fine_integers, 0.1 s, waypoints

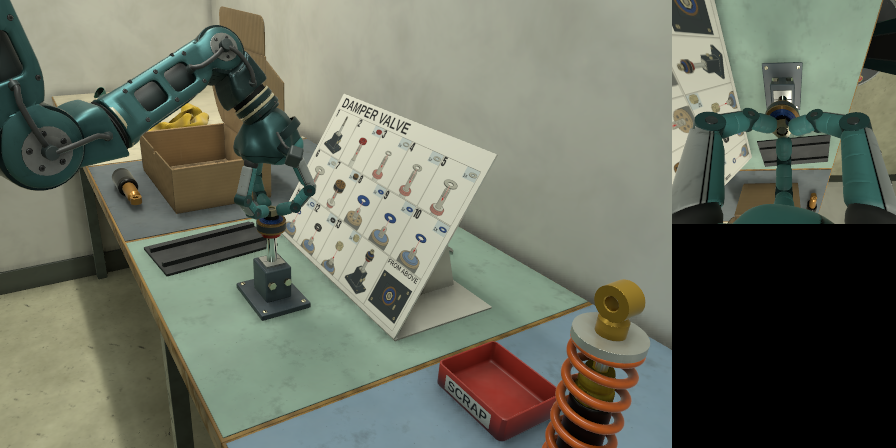R 450 67 148, 0 0 -100, -85 53 0, 16, tips 0 -18 136, 13 7 134, -14 8 134. Base. Camera 128 -654 501, 47 77 -42, 86 -51 3
45001,6738,14833,15146,-27501,-46,1586,0,-1791,13616,1296,748,13420,-1369,791,13449,0,0,0

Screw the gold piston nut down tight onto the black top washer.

45049,6747,14851,4795,-31049,56,86,0,-1748,13508,1386,842,13404,-1373,793,13339,-2,0,-1
